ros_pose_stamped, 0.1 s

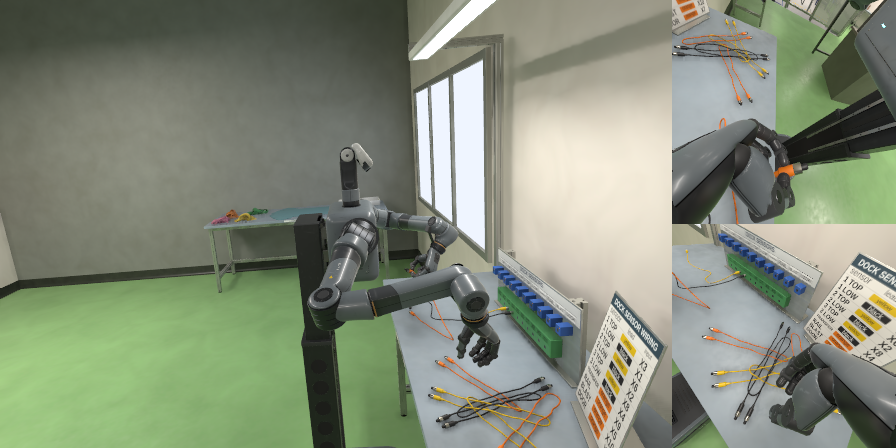R 335 -470 243, -38 17 -91, 89 34 -31, 24, tips 17 26 124, 25 67 125, 6 67 125, -14 67 121. L 272 160 254, -82 26 -51, -8 83 56, 1, tips 17 -33 108, 25 -56 110, 6 -45 65, -13 -42 58. Base. Camera 71 -1491 849, -5 98 -22, 100 4 -9
right_pose: {position: {x: 0.3348, y: -0.4699, z: 0.2434}, orientation: {x: -0.571, y: -0.793, z: 0.043, w: 0.208}}
right_gripper: {position: 0.0242}
right_thumb: {thumb_x: 0.0171, thumb_y: 0.0263, thumb_z: 0.1236}
right_index: {index_x: 0.0253, index_y: 0.0672, index_z: 0.1247}
right_middle: {middle_x: 0.0056, middle_y: 0.0668, middle_z: 0.1250}
right_ring: {ring_x: -0.0144, ring_y: 0.0673, ring_z: 0.1212}
left_pose: {position: {x: 0.2718, y: 0.1597, z: 0.2536}, orientation: {x: 0.169, y: -0.851, z: -0.240, w: 0.435}}
left_gripper: {position: 0.0012}
left_thumb: {thumb_x: 0.0169, thumb_y: -0.0326, thumb_z: 0.1076}
left_index: {index_x: 0.0247, index_y: -0.0559, index_z: 0.1098}
left_middle: {middle_x: 0.0056, middle_y: -0.0449, middle_z: 0.0647}
left_ring: {ring_x: -0.0135, ring_y: -0.0424, ring_z: 0.0578}
base: {forward: 0.0000, left: 0.0000, turn_left: 0.000}

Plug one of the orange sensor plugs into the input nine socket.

right_pose: {position: {x: 0.3348, y: -0.4696, z: 0.2437}, orientation: {x: -0.571, y: -0.793, z: 0.043, w: 0.208}}
right_gripper: {position: 0.0244}
right_thumb: {thumb_x: 0.0171, thumb_y: 0.0261, thumb_z: 0.1237}
right_index: {index_x: 0.0250, index_y: 0.0673, index_z: 0.1248}
right_ring: {ring_x: -0.0148, ring_y: 0.0672, ring_z: 0.1212}
left_pose: {position: {x: 0.2824, y: 0.1479, z: 0.3001}, orientation: {x: 0.237, y: -0.801, z: -0.163, w: 0.525}}
left_gripper: {position: 0.0000}
left_thumb: {thumb_x: 0.0199, thumb_y: -0.0455, thumb_z: 0.1016}
left_index: {index_x: 0.0237, index_y: -0.0429, index_z: 0.1018}
left_middle: {middle_x: 0.0056, middle_y: -0.0449, middle_z: 0.0632}
left_ring: {ring_x: -0.0135, ring_y: -0.0431, ring_z: 0.0571}
